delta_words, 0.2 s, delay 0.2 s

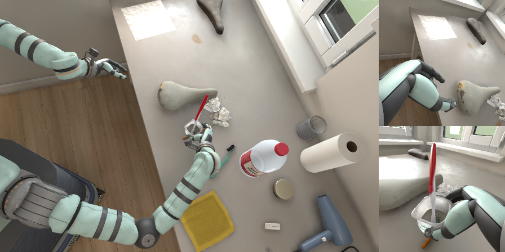R 163 904 312, -44 77 46, 72 0 69, 54, tips 13 7 104, 18 73 105, 4 74 105. L -116 792 479, 89 43 -15, 12 -54 -83, 25, tips 13 -13 104, 13 -65 105, 5 -37 62. Camera 975, 14 93 34, 99 -15 0

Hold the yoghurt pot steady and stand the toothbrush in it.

R left 57 down 4 away 7 ccw 17 close 15t500505500i500495500m500499500 L right 10 down 12 near 6 cw 7 tipright 5 close 11t501491499i501511499m500500500
